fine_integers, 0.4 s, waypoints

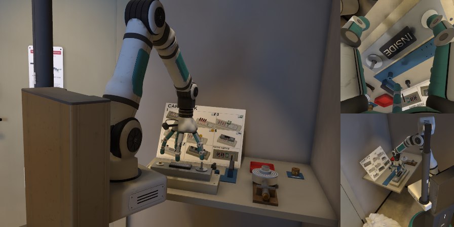R 490 137 134, -1 -1 -100, 89 46 -1, 153, tips 0 -82 147, 82 -26 147, 50 69 147, -50 69 147, -82 -26 146. Base. Camera -437 -701 528, 70 69 -19, 71 -70 5
48977,13669,13383,-16255,-26840,184,15297,0,-8244,14694,8153,-2623,14664,5027,6913,14672,-5031,6918,14672,-8176,-2648,14644,0,0,0

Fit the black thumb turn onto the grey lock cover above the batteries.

51589,13870,13402,-20374,-24437,-916,12544,0,-7163,14695,6513,-2116,14670,4051,5507,14672,-4089,5576,14656,-6543,-2149,14651,7,-11,0
